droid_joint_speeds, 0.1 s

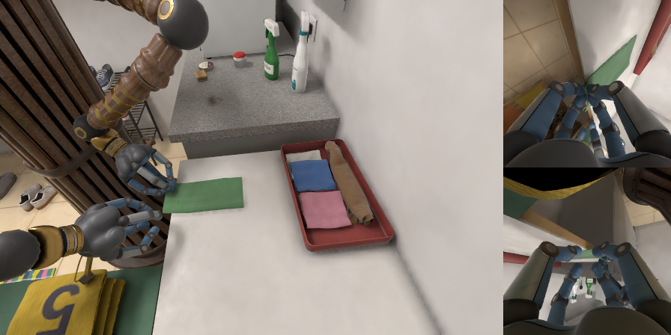R joints 98 76 -124 130 95 -40 -108, 432 -243 862, 19 70 -68, -64 62 46, 35, tips 0 -28 179, 27 0 179, 0 27 179, -27 0 179. L joints -21 87 -136 127 37 -102 37, 399 -109 834, 75 -5 -66, 41 82 40, 2, tips 0 11 177, 13 -3 177, 2 -11 175, -11 2 176. Torso joints 343. Base. Camera 834 -445 1419, -26 62 -74, 94 33 -5

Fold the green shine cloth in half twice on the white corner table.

[0.02, 0.05, 0.07, 0.06, 0.04, -0.04, 0.04, 0.82, 0.000, 0.000, 0.000, 0.000, 0.000, 0.000, 0.000, 0.000, 0.000, 0.000, 0.000, 0.000, 0.00, 0.00, 0.00, 0.00, 0.00, 0.00, 0.00, 1.00, 0.000, 0.000, 0.000, 0.000, 0.000, 0.000, 0.000, 0.000, 0.000, 0.000, 0.000, 0.000, 0.000, 0.000, 0.000, 0.00]
